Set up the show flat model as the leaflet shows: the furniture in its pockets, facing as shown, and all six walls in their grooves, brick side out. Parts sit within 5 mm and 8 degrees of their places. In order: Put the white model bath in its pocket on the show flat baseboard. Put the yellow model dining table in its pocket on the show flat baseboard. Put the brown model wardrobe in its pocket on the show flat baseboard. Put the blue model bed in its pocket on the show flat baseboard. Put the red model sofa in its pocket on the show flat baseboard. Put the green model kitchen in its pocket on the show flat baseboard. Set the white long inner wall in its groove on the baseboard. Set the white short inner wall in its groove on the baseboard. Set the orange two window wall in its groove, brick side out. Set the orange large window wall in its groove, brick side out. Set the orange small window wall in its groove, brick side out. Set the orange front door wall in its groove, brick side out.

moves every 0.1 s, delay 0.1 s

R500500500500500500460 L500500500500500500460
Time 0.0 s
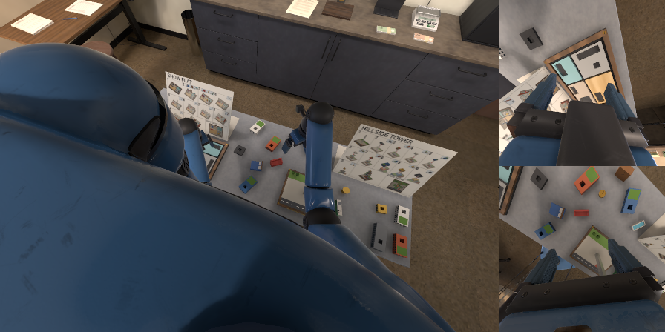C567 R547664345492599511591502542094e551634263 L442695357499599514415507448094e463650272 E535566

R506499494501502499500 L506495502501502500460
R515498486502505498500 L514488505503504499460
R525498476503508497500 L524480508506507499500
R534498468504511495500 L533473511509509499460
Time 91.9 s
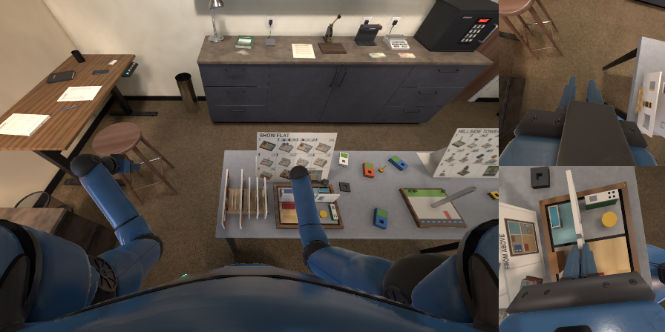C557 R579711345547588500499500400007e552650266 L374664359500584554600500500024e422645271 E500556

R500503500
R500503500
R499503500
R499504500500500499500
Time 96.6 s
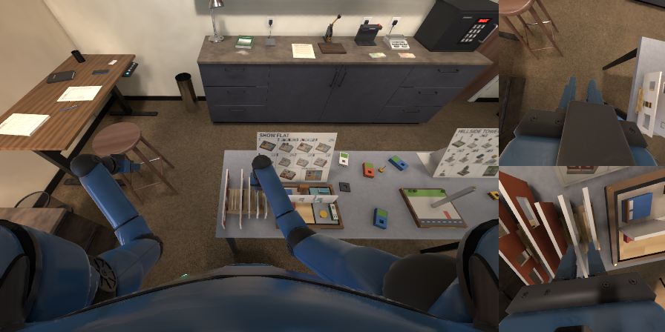C557 R512706350502600500600498494024e540645276 L374664359500584554600500500024e422645271 E500556

R498505500
hold
hold
hold
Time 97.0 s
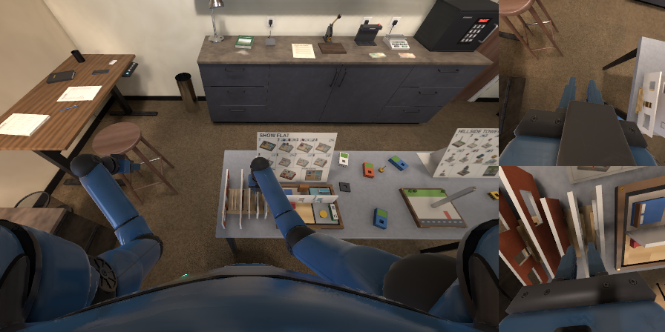C557 R510709351500600500600500499024e540645276 L374664359500584554600500500024e422645271 E500556

R500509500
R499518500
R499519500
R500515500
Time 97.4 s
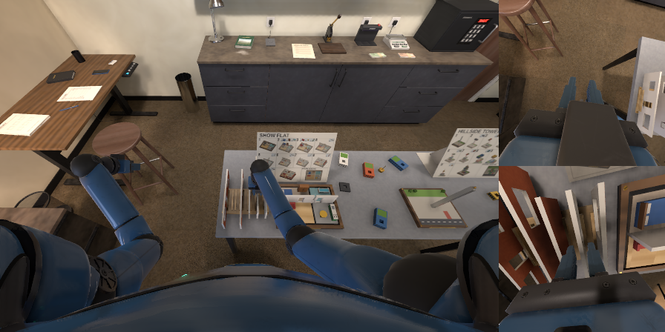C557 R510715351500600500600500499024e539645277 L374664359500584554600500500024e422645271 E500556

R500509500
hold
hold
R501499500500500501476
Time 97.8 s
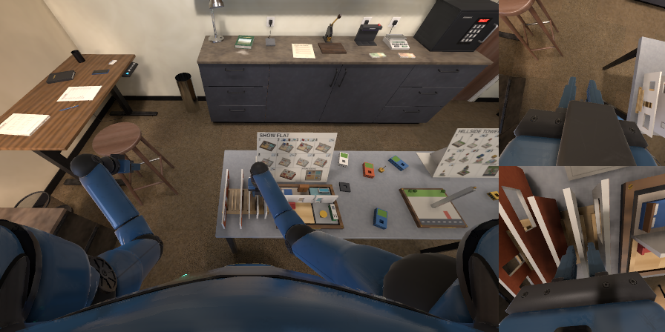C557 R510718351500600500600500499024e539645278 L374664359500584554600500500024e422645271 E500556

hold
R500500500
hold
hold
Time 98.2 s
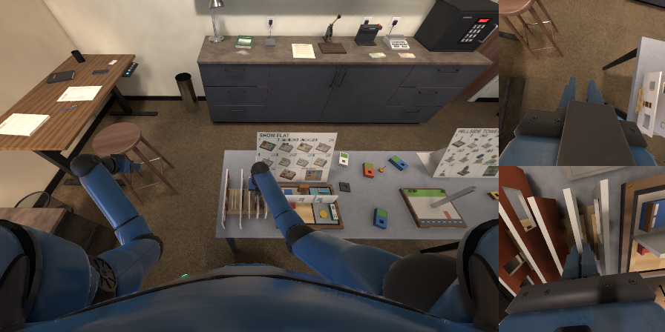C557 R510718351499600500600501499008e539645277 L374664359500584554600500500024e422645271 E500556

hold
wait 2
R500487500
R500473500
R500460499
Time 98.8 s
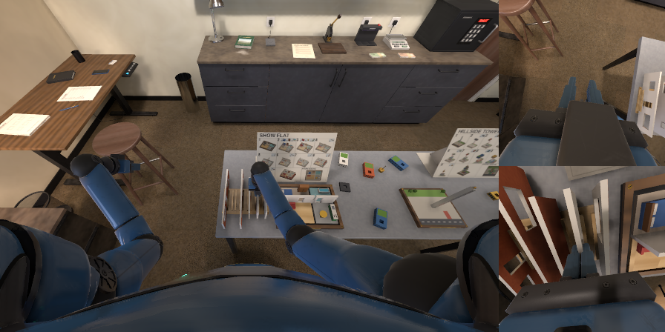C557 R510716351499600500600501499007e539645277 L374664359500584554600500500024e422645270 E500556

R501451499
R502450499500503499500
R505456500500507499500
R510473499499512500500
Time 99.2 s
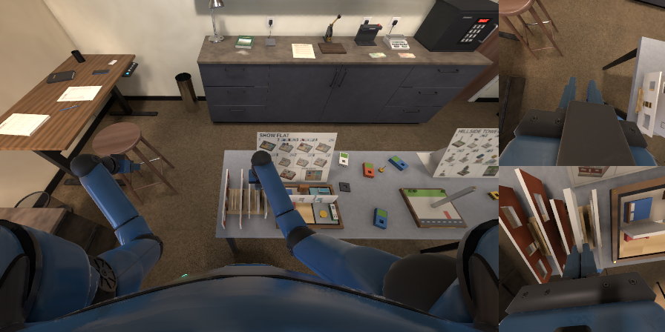C557 R511696350500600501600500497007e540645276 L374664359500584554600500500024e422645271 E500556

R514488499499517500500
R516497498500519500500
R516498498500519500500
R516499497500519500500
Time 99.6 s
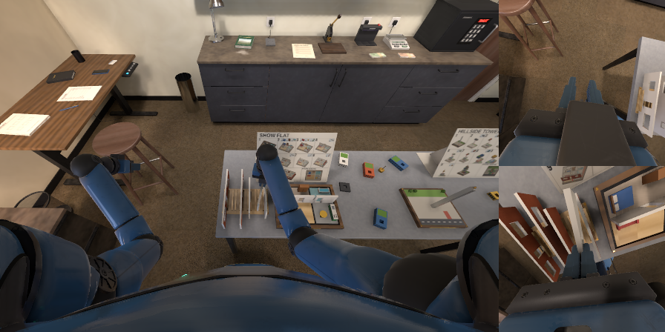C557 R516689350500600500597500474007e542646275 L374664359500584554600500500024e422645270 E500556

R516499497500519500500
R515500497500519500500
R515499498500519499500
R516499498500519499500
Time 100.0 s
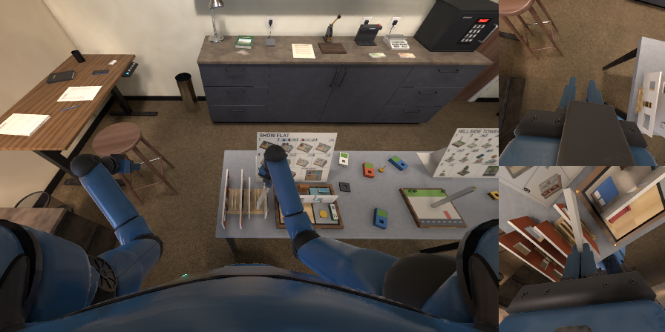C557 R523688349499600500585501447007e544647273 L374664359500584554600500500024e422645271 E500556

R516499498500518500500
R515499497500518500500
R515499497500519500500
R516499498500519500500
